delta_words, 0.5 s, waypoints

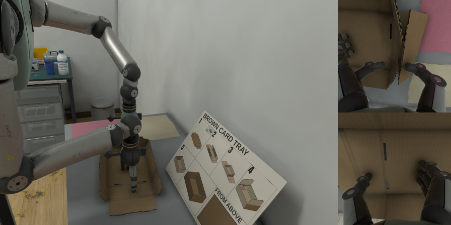R -101 651 708, 1 100 1, -30 -1 95, 105, tips 0 -62 145, 23 61 147, 0 60 147, -23 60 147. L -134 616 909, 3 99 -10, -21 11 97, 40, tips 0 30 129, 23 -103 129, 0 -28 130, -23 -101 131. Base. Camera 670, 3 45 89, 100 -8 0

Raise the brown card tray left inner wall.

R left 4 down 19 near 3 tipnear 1 ccw 1 close 15t500509502i500495502m500498501r500500501 L left 3 up 7 away 15 tipaway 0 close 3t500497499i500500500m500500500r500497497 B500500500
